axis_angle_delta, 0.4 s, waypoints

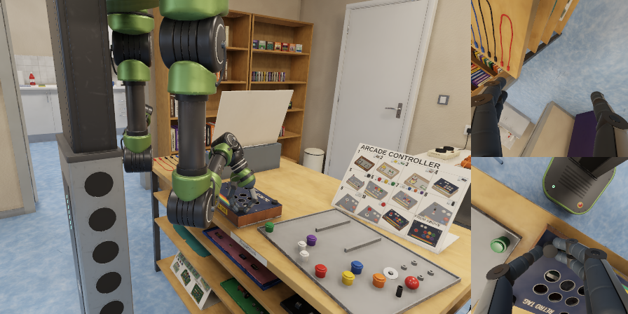R 353 -55 876, 0 1 -100, -59 81 1, 15, tips 0 -17 144, 12 14 146, -12 15 146. L 165 595 941, 16 53 -83, -85 -36 -39, 126, tips 0 75 145, 12 -74 147, -12 -74 147. Base. Camera -235 -837 1366, 55 78 -29, 82 -57 4

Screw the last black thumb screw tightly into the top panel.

right position: 0.1 0.0 0.0; rotation: -0.01 0.00 1.00 40.5; gripper: 1.8; thumb: 0.0 -0.2 0.0; index: 0.0 0.2 0.0; middle: 0.0 0.2 0.0
base: 0.0 0.0 0.0
